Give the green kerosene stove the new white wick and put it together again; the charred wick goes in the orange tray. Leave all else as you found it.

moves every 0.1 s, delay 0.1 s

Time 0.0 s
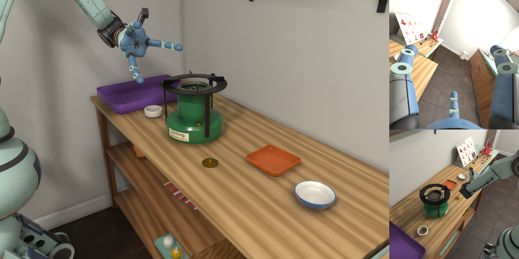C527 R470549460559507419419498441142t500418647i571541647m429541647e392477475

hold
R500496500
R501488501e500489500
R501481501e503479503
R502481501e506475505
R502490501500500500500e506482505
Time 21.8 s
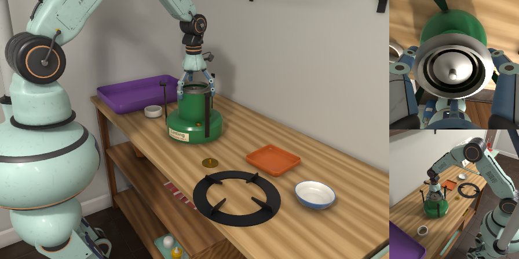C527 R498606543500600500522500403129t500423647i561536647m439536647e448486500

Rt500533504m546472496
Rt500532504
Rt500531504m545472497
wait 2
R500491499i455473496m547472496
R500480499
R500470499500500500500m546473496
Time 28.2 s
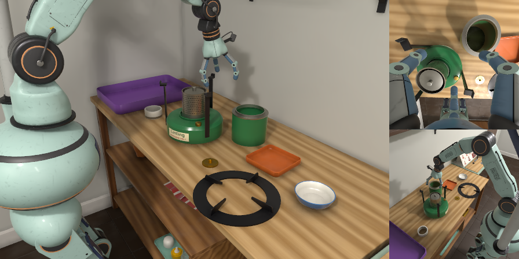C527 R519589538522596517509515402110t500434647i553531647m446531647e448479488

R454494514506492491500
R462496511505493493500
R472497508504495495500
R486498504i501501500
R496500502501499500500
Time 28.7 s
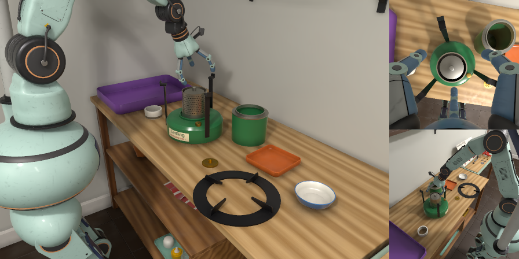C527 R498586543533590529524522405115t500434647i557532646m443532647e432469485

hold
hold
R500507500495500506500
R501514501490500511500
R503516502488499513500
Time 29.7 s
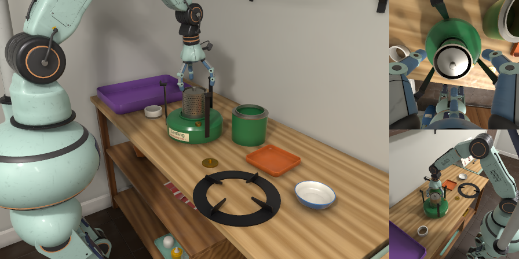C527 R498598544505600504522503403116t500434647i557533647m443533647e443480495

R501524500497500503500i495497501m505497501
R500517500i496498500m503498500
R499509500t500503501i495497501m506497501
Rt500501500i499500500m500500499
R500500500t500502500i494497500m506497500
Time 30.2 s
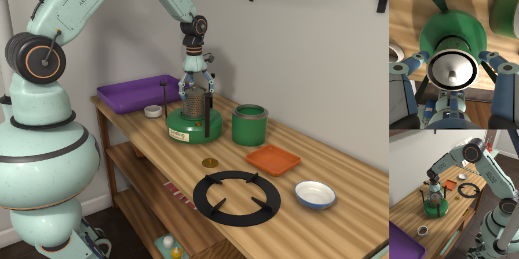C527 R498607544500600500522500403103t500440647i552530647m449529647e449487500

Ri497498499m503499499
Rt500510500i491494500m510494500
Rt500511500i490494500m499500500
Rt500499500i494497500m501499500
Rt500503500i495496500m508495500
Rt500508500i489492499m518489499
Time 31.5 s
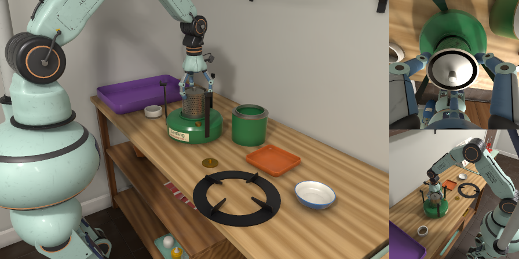C527 R498607544500600500522500403092t500444647i545525647m453527647e449487500

R500471500
R500465500
R500456500
R500449501
R499448506500499501500
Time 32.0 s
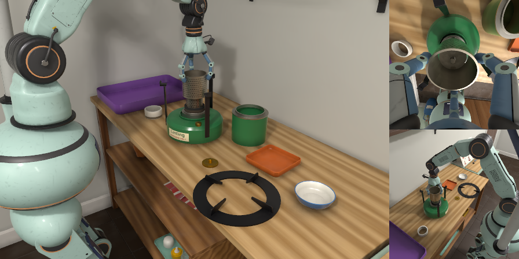C527 R498588544500600500522500403092t500444647i545525647m453527647e443480495

R498455514500497501500
R496481529499495500500
R495507543499493500500
R494522550500491500500
R493525550501491500500
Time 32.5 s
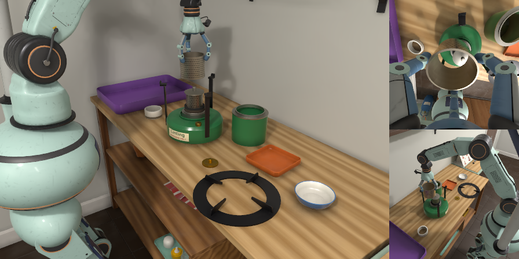C527 R496576558500600499531499405092t500444647i545525647m453527647e440480498

R493526547501492500500
R493527547501492500500
R494530546501492500500
R495532543501492500500i483492498m518488497
R495537538501493500500
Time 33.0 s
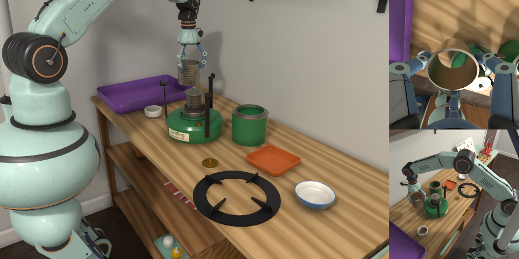C527 R492591584499600499546500411092t500444647i545525647m453527647e444498516

R496541532501494499500
R497543524501496499500
R498542516501497500500
R499543510
R500544506
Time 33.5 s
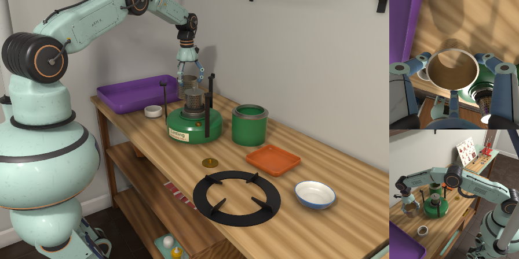C527 R490614598499600500553500416092t500444647i544526647m453527647e446520529

R500538503
R500532501
R500521500
R500513499
R500506499
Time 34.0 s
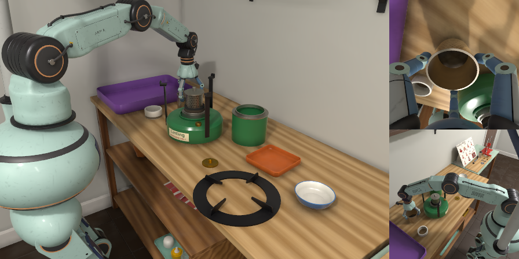C527 R490631599500600500553500415092t500444647i544526647m453527647e447533532

hold
R500501500
hold
Rt500510500i487494499m514491499
Rt500503500i496498500m505497500
Rt500499500i501501500m499500500
Rt500497500i503502500m497501500
Rt500495500i504502500m496502500
Rt500492500i510506500m493505500
Rt500496500i508505500m495504500
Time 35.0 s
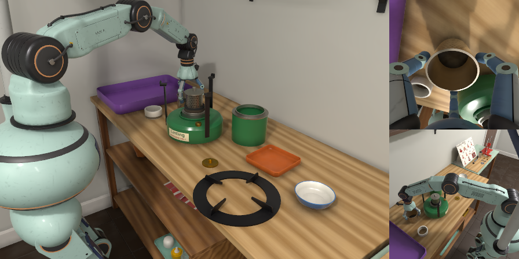C527 R490632599500600500553500415098t500440647i547527647m450528647e447534532

R500500500t500499500i505503500
hold
Rt500501500
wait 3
R500483500
R500466500
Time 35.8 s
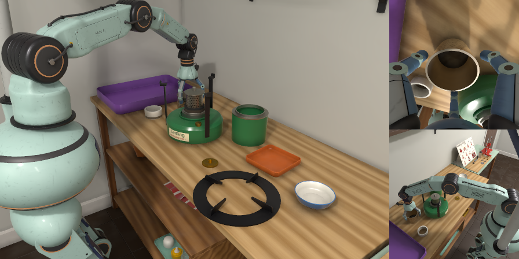C527 R490632599500600500553500415110t500437647i554531647m445531647e447534532

R500454497500500499500
R500452492501501499500t500505500i496498500m504497500
R502451485503502498500
R504455477504504497500i496498500m505497500
R504462467505506496500t500502500i497498500m504498500
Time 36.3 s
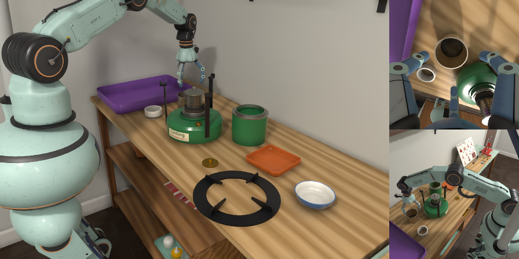C527 R491609595502600503552501415104t500440647i552530647m448530647e445513526

R504469459507508495500
R506478453508508494500t500502500i498499500
R506485450508509493500t500501500i497498500m504498500
R506490449508509493500t500505500i491495500m509495500
R505491449509509493500t500501500i497498500m503499500
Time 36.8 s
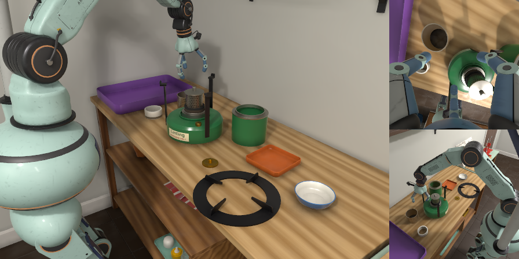C527 R494593573514598516540509409096t500443647i549528647m452527646e440485506

R505492450509509493500i502501500m497502500
R505492452508509493500
R505494460506507495500
R504496471504505496500
R502498484502503498500
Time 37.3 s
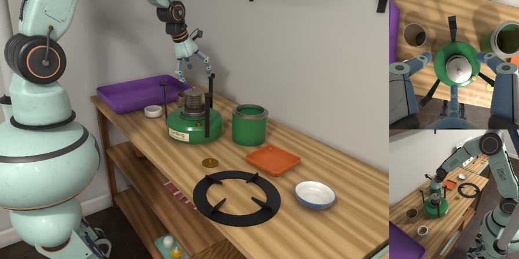C527 R498589548530591528527521406095t500444647i548528647m452528647e434471488

hold
hold
hold
R501506500495500505500
R501512501491500510500
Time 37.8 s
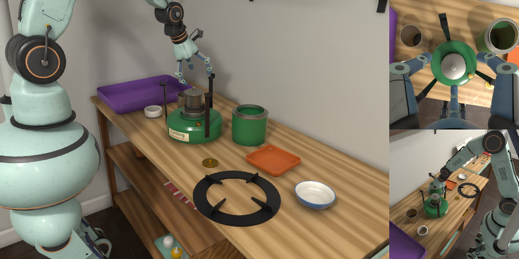C527 R498588544532590529525522406095t500444647i548528647m452528647e433469485

R502514502489500512500
R502513501489499512500
R501513500489499512500
R501514501490500511500
R501519502491500510500
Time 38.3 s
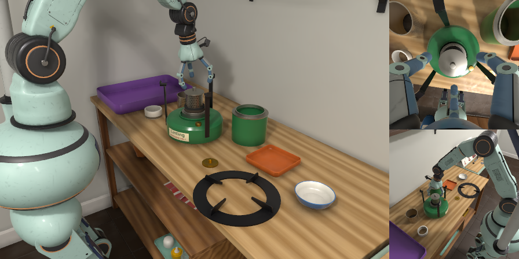C527 R498595543512599511522508403095t500444647i548528647m452528647e441477493

R501524501492499509500
R501527500495499505500
R500527500t500506500i495497500m505497500
R500522500t500502500i498499500m502499500
R500517500t500505500i494496500m507496500
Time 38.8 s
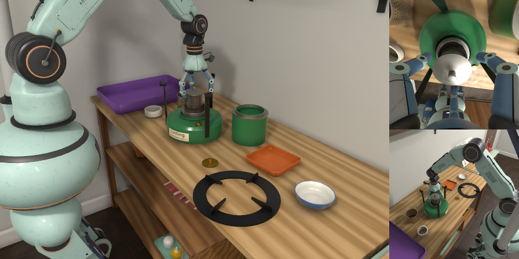C527 R498608544500600499523500403094t500445647i547527647m453528647e449488501

R500509500t500504500m504497500
Ri496498500m504497500
R500500500t500504500i496498500m504498500
Rt500510500i491495500m509495500
Rt500512500i490494500m511494500
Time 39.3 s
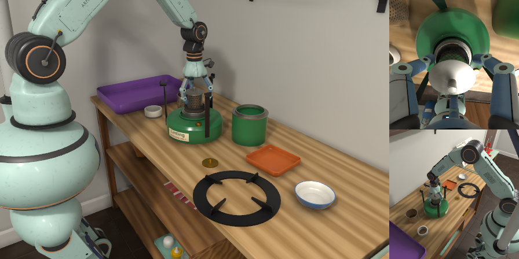C527 R498612543500600500523500403080t500452647i541524647m459523647e451490502

Rt500512500i489494500m510494500
Rt500502500i489494500m503498500
Rt500503499i498499499m503498499
Rt500507498i496498498m508495498
Rt500511497i492496496m513492496
Ri491495497
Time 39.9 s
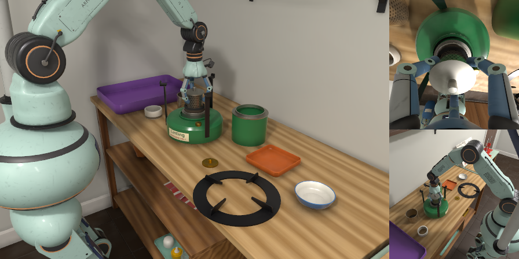C527 R498612544500600500523500403061t500460647i531518647m466520647e451490502

hold
Rm512492497
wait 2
R500490500
R500480500
R500471500
R499465500
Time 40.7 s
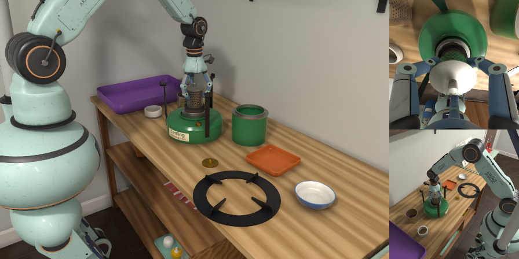C527 R498607544500600500523500403060t500461646i531518646m466520647e449488501

R497457500
R491451501500498500500m511491497
R478455504500494501500
R465463507500491501500
R456472509500489500500
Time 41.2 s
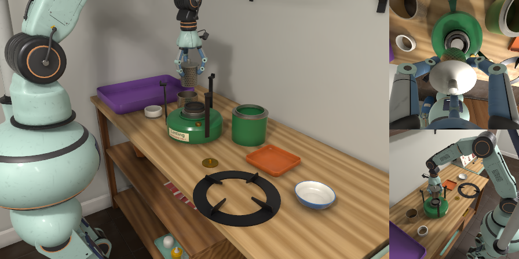C527 R491584545500600501528500404060t500461646i531518646m466520647e440477494

R451478509499488500500
R449483509499487501500
R449486510500487501500
R447492510500487501500
R447500510500487501500
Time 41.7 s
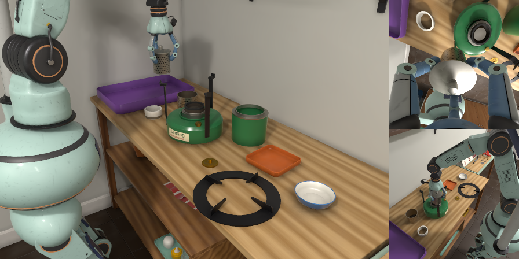C527 R464573550501600500550500414060t500461646i530518646m466520647e423467488

R454513509500488501500
R463526507500490501500
R473536505500493501500
R483541504500496501500
R491543502
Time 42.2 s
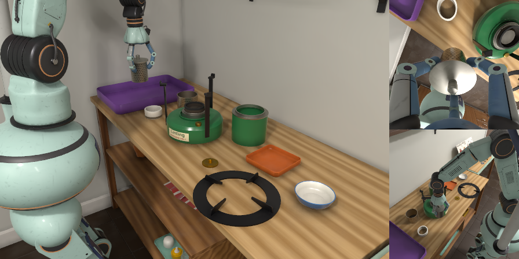C527 R444585553500600500565500424060t500461646i530518646m466520647e417466491

R496544501500499500500
R499545500501499500500
R500544500
R500544499
R500543500
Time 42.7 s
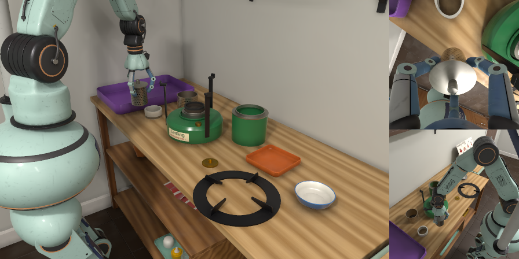C527 R442610553500600500566500425060t500461646i530518646m466520647e423475505

R499544500
R500543500
R500538500
R500530500
R500520500
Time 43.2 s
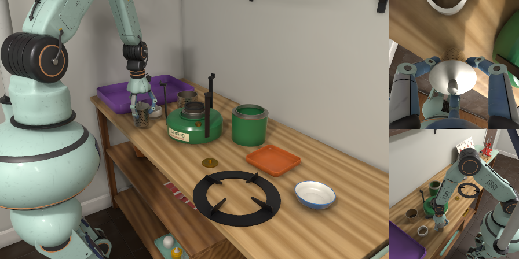C527 R442632553500600500566500425060t500461646i530518646m466520647e429489519

R500512500
R500506499
Ri493496498m511491497
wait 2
Rt500505499i496498499m506495498
Rt500499500i499500500m500500501
Rt500498500i502501500m498501500
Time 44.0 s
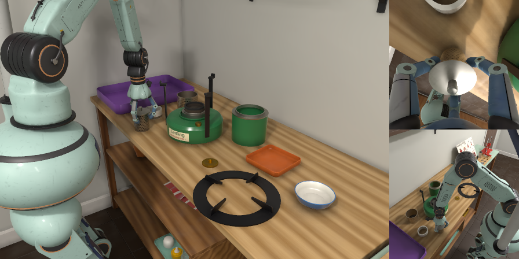C527 R442637553500600500566500425060t500460646i531518646m466520646e431494522

Rt500496500i504502500m496502500
Rt500490500i511507500m491505500
Rt500487500i514508500m489506500
Rt500491500m492505500
Ri506503500
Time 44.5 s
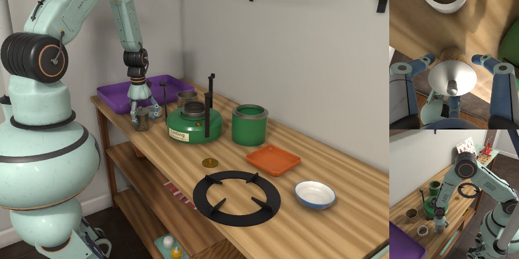C527 R442637553500600500566500425085t500448647i542525646m456525647e431494522

hold
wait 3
R500483500t500495500i505503500m496503500
R500465500
R500454500m496502500
R500450500t500499500
